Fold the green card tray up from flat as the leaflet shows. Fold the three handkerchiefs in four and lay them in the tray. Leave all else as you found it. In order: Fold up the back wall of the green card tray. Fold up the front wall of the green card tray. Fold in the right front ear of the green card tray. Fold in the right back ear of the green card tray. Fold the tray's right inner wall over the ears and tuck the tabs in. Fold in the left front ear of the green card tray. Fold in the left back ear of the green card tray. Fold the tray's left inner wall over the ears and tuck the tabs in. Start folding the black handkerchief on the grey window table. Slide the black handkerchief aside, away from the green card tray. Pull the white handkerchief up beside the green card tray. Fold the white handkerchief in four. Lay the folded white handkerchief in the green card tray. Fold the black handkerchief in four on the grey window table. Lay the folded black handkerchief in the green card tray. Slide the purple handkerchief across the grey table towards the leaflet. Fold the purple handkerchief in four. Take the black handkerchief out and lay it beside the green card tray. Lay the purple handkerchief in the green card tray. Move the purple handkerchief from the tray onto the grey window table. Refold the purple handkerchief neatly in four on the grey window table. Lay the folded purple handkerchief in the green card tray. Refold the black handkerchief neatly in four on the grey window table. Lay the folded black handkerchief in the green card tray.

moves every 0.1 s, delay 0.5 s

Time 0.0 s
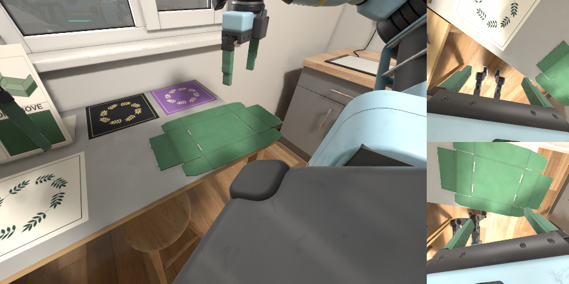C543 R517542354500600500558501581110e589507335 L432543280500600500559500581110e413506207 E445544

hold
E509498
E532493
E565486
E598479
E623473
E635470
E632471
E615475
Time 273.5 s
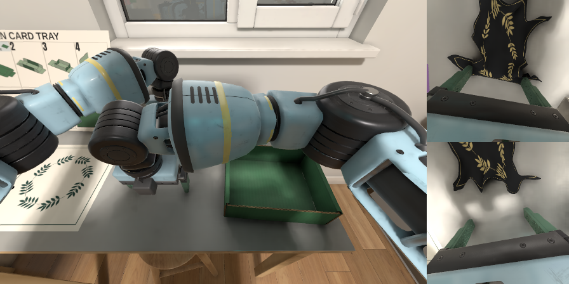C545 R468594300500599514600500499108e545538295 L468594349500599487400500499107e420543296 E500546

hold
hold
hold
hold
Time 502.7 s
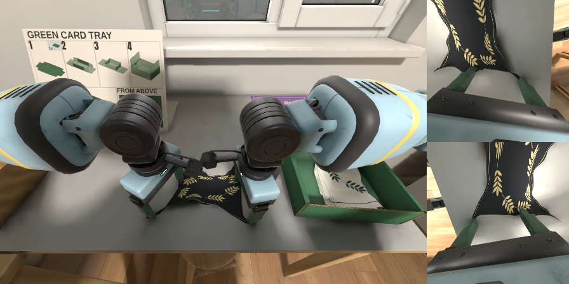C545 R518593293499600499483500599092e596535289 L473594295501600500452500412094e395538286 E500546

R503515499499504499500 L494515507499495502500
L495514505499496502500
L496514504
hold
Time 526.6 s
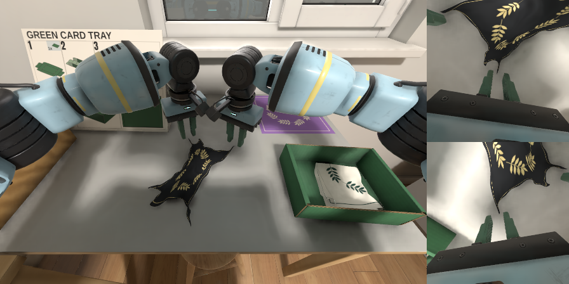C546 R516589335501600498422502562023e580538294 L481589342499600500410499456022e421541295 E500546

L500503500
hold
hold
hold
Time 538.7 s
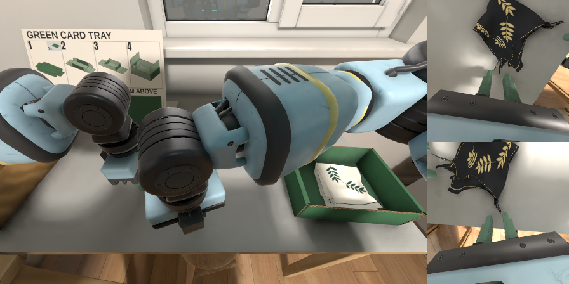C546 R490587278500600501595500531025e564526294 L460588301500600500503500400024e386542280 E500546

R510497511500482500500 L501495505500515500500
R511498511500482500509 L502497506500516500506
R512498512500482500500 L502498507500515500500
R511498512500482499508 L501499507500515500506
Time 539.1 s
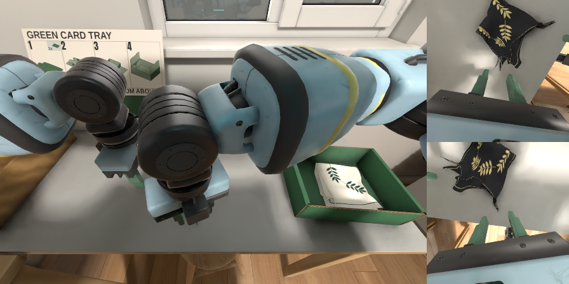C546 R491582280500600501592500539044e566524294 L460583302500600500498500400039e386540280 E500546

R511498512500482499500 L501498506500515500500
R511499512500482500508e512501498 L501498506500515500505e503497502
R511498512500482500500 L501498506500516500500e501497501
R511498512500482500509 L501498506500516500506e503499502
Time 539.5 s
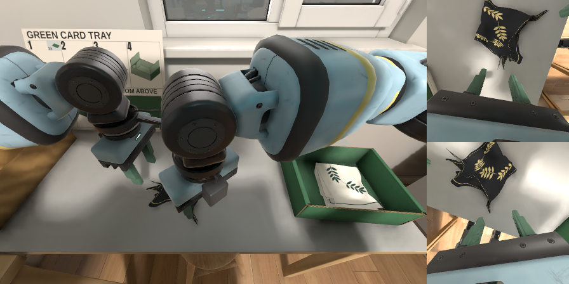C546 R496580285499600500578500562061e572525293 L461581304500600500475500403050e388540281 E500546

R511498512500481500500 L501498507500515500500e503499502
R511498512500481500504 L501499507500515500503
R510498510500484500500 L501499505501513500500
R507499507500489499500 L501499504500510500500
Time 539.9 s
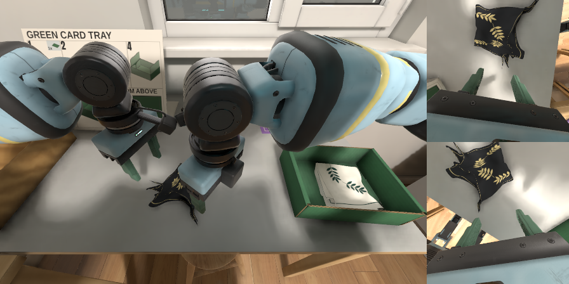C546 R500579289500600500561500579077e577527293 L461581307500600500456500410061e389539282 E500546

R504499504501494499500 L501499502500506500500
L500500501
L500500500
R500500500500500500500
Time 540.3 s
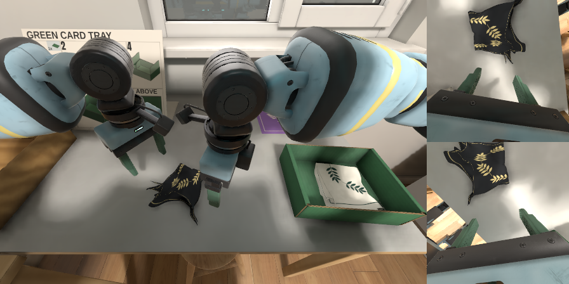C546 R505578295499600500534500594090e582528292 L462580310500600500434500425070e390539283 E500546

hold
hold
R497502500500499502500 L502501499
R493504500500498505505 L504503499499500499503
R488506499501497508500 L507507499
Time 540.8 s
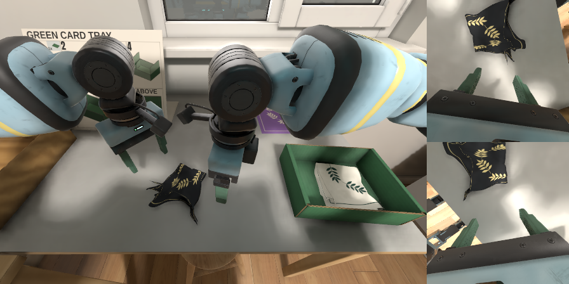C546 R507578297500600500526500596090e584529292 L462580311500600500429500430070e391539283 E500546

R484508498502496511503 L509509498499500499504
R482509498502495512500 L510510497499500499500
R481510499502495513504 L510510497499500499500
R481510498502495513500 L511510497499500499500
R481509498501495513500 L511510497498500499503
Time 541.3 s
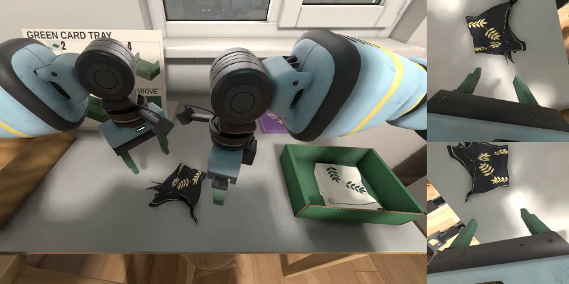C546 R505579297495600501524501597095e584530292 L463580310501600499429500430073e391539284 E500546

R484507498501495511500 L509509498
R488506499501496508500 L507506498499501499500
R493503499501498504500 L504503499
R498501500
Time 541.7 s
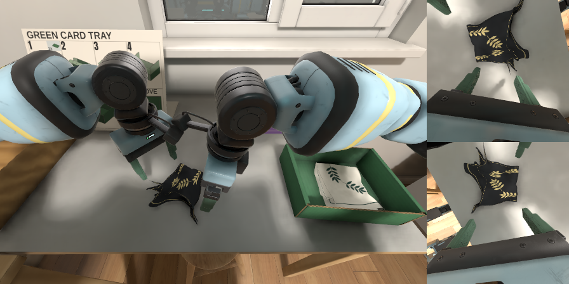C546 R497583296477597503517501599102e586536292 L468585309502600498429500430075e394542285 E500546

hold
hold
R501506500500501499500 L500506500501502501500
R501512500500501497500e498500501 L501512500501503502500
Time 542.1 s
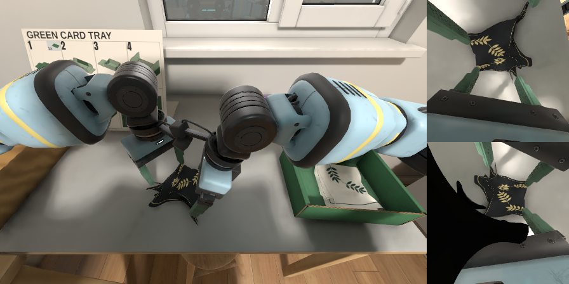C546 R491586295463593502510502599102e587543292 L471588308503600496428499430078e396544286 E500546

R500514500 L501514500
R500512501 L500513500500501501500
R500508500 L500508500
hold
hold
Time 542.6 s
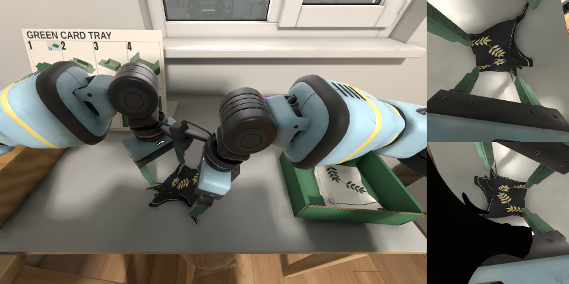C546 R491587295463593503511501599102e587544292 L471589308503600496428500431078e397545287 E500546

hold
R500501500 L500502499
R500504500 L500505499
R500507500 L500508500
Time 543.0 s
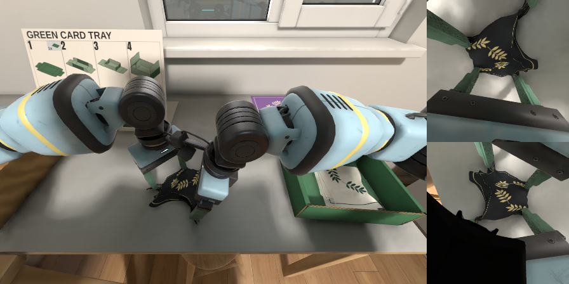C546 R491592295465594503511501599102e587545292 L472594308501600497426499433078e397547287 E500546

R501509500 L500509500
R501510500 L500510500
R500511500 L500511500
R500512500 L500512500
hold
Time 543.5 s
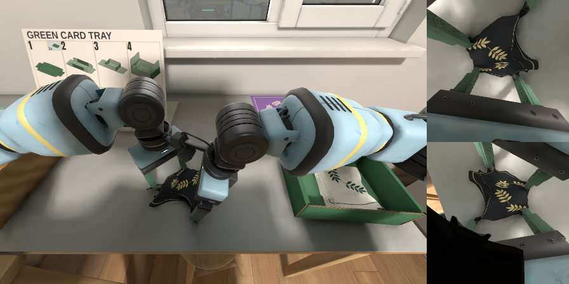C546 R491593296465594503511501599102e587546292 L472594308502600498426500433077e397547287 E500546

R501513500
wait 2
R502513500500501498500 L499513500498500500503
R503514499500502498500 L498514500498498500500
R506515498499503497500 L496514501498496501505
R508516498499504496500 L494515501499495501500
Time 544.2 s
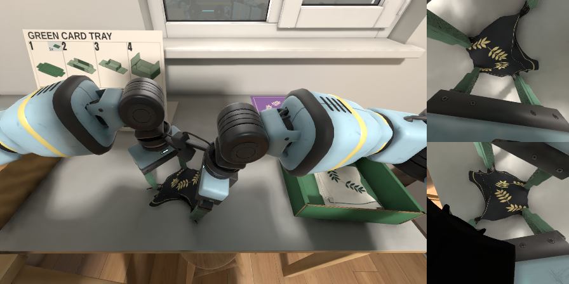C545 R491593296464593503511501599102e587547292 L472594309502600498426500433077e397548287 E500546

R510516498499504495500 L493515501499494501504
R510516498499504495500 L492515501498493501500
R511516498499505494500 L492515502498493501505
R511516498498505494500 L492516502499493501500
R511516498498505495500 L492516502499494501505
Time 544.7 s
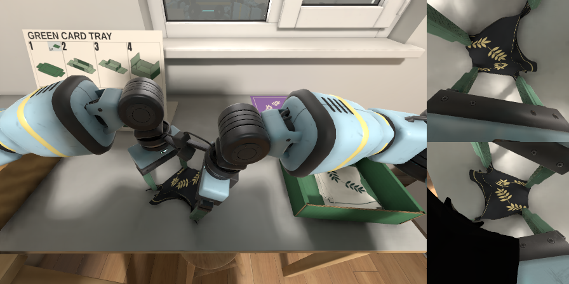C545 R491593296464593504514501599102e587547292 L472594309502600498428500431084e397548287 E500546

R512517498498505495500 L491516502498494501500
R512517498498505494500 L492516502499494501505
R512517498498505494500 L491516502499494501500
R511516498498505494500 L492516502499496501504
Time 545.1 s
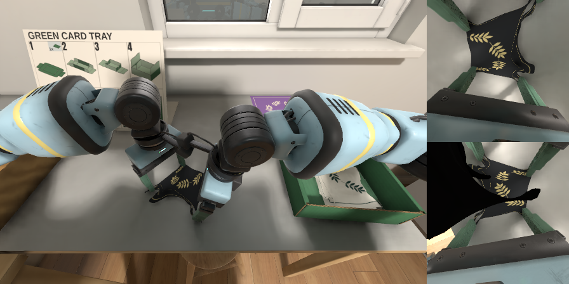C545 R493593295467594505519501598102e588546292 L470594309503600498433500426091e395548287 E500546

R510516498498504495500 L492516501499496501500
R507516499498502496500 L494516501
hold
hold
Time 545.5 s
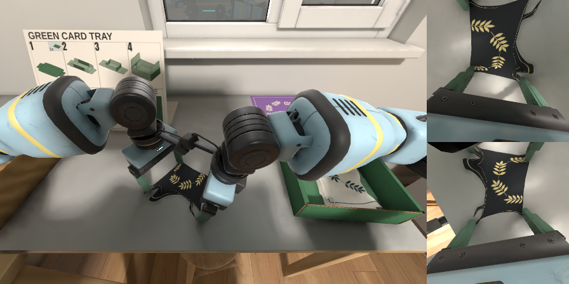C545 R496593295470595507525501597102e589545292 L468594310503600498439500421098e394548286 E500546

R503508501498501495497 L496507501498498500500
R501499502497503493490 L496499500497497498500
R498494504495506490500 L498494500495494495500
R495491503495507489500 L501491499494492493500
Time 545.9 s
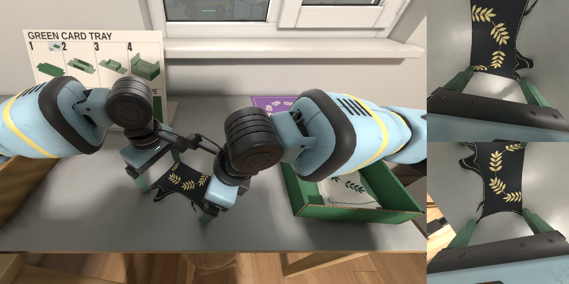C545 R498593294473596507531501595102e590544292 L467594310503600498444500417101e393548285 E500546

R497494501497505492500 L502494499496494495500
R499498501
hold
L500500500
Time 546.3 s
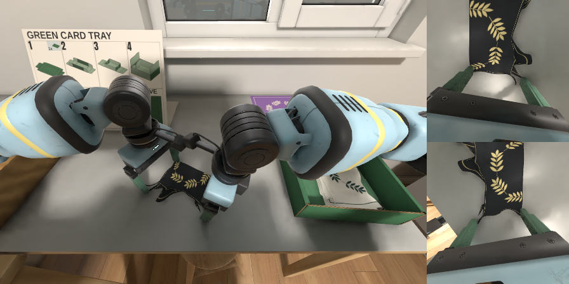C546 R499593294477597507532501595094e588543292 L466594310504600497445500417102e392548284 E500546

R500500500500500500492 L500500500500500501492
R502501502499502496500 L500501503503498505500
R504503505497503492492 L500504505505496509490
R504506505497502493500 L501506504505497509500
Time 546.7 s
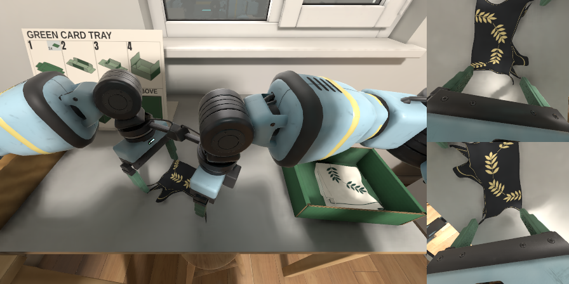C546 R498590294490599502540502592092e581539294 L467591309512599491452498412102e390549283 E500546

R503508504498501496500 L500508503503498506500
R502506502500501498500 L500506502502499503500
L500503501
R500500500500500500500
